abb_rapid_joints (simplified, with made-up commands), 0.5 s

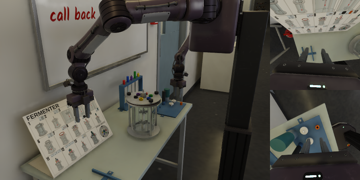R joints 59 70 -122 86 -28 -6 38, 295 -448 92, 0 0 -100, -93 38 0, 33. L joints 88 43 -124 71 -55 9 -76, 537 348 240, 0 0 -100, -29 -96 0, 44. Torso joints 940. Base. Camera -51 1050 691, 39 -85 -34, -91 -41 -2
T_ROB_R: MoveAbsJ [58.9,69.6,-122.2,85.7,-27.9,-6.5,37.6], v10, fine, tool0;
T_ROB_R: g_MoveTo 32.6;
T_ROB_L: MoveAbsJ [87.6,43.2,-123.9,70.5,-55.3,9.4,-76.1], v10, fine, tool0;
T_ROB_L: g_MoveTo 44.3;
Set_torso [940.2];
Set_base [0.0,0.0,0.0];

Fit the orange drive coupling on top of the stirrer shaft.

T_ROB_R: MoveAbsJ [52.9,67.2,-123.7,77.7,-20.5,-2.1,32.5], v100, fine, tool0;
T_ROB_L: MoveAbsJ [87.5,43.1,-123.9,70.3,-55.2,9.4,-76.1], v10, fine, tool0;
